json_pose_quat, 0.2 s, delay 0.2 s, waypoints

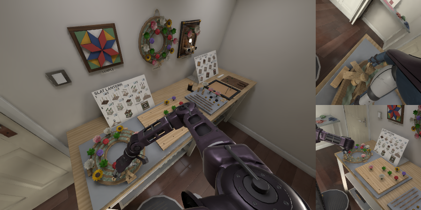R 344 40 72, 1 0 -100, -19 98 0, 81, tips 13 -11 103, 20 90 104, 5 90 105, -8 34 52, -18 33 47. Base. Head -26 44. Camera 125 -38 709, 65 -31 -70, -44 -90 0
{"arm": {"position": [0.344, 0.040, 0.072], "rotation": [0.003, -0.095, 0.995, 0.000], "gripper": 0.081, "thumb": [0.013, -0.011, 0.103], "index": [0.020, 0.090, 0.104], "middle": [0.005, 0.090, 0.105], "ring": [-0.008, 0.034, 0.052], "little": [-0.018, 0.033, 0.047]}, "base": [0.000, 0.000, 0.000], "head": [-0.452, 0.768]}

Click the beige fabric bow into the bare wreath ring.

{"arm": {"position": [0.344, 0.039, 0.077], "thumb": [0.012, -0.011, 0.103], "index": [0.020, 0.089, 0.104], "ring": [-0.008, 0.034, 0.054], "little": [-0.018, 0.033, 0.050]}, "head": [-0.451, 0.768]}
